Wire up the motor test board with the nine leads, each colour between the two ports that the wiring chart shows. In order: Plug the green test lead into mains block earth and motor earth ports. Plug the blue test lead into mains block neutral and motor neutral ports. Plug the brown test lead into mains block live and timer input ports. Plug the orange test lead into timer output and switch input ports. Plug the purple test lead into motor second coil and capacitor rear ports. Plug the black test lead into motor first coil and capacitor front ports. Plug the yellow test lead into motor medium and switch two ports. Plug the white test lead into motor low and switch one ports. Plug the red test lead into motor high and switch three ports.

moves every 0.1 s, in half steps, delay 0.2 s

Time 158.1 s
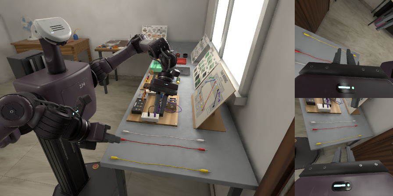C530 R473603353555571544583461459017e375589298 L511603391478578441406467492017e490558504

hold
hold
hold
hold
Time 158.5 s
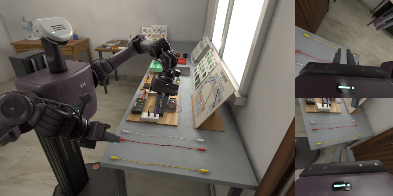C530 R474603355555571544583461459017e375589298 L511603394478577440406467492017e490558504

hold
hold
R504498500491492491504 L498498510506496508504
R513498494482482480500 L495498513513490518500
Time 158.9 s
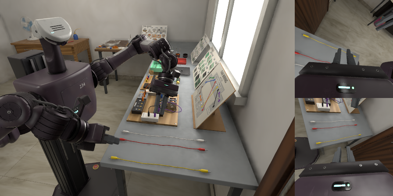C530 R473603354555571544583462459017e375589298 L511603393478577440406467492017e490558503

R525500491474476472500 L489500516520486524500
R536500488468472468500 L486500522524482529500
R553502485464470468500 L477500526527480532500
R568508485461472467500 L466506531530480533500
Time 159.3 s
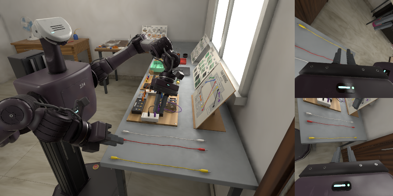C530 R479603352561568542578440482021e375589298 L509603396470580448415453477021e490556500

R589518489460472470500 L450516531531478530500
R605530490457474473500 L434526529532478527500
R615540497459478477500 L427536524531480526500
R617544502461480480500e598508513 L422542517530480524500
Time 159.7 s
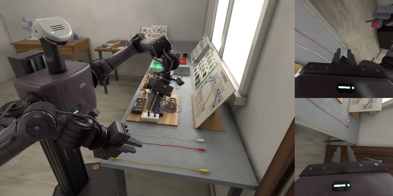C530 R501608349568564535560424523021e389592297 L497607402457582463436443449021e491556498

R616548509461482482500 L420544507530482522500
R614548515462482484500 L421548500526482519500
R611554523461482487500 L422552491528482518500
R608556531460482489500 L425554485528482518500e519526463
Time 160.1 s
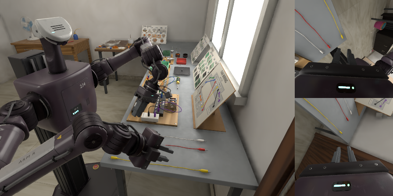C530 R524618351571565528547427550021e410594302 L482616403449582472451447431021e494562497

R603560539460482489500 L430558476530482517500
R597562544458480490500 L434562470532480517500
R586566549453478493500 L443566462534478518500
R574566552449476494500 L453568460536478517500
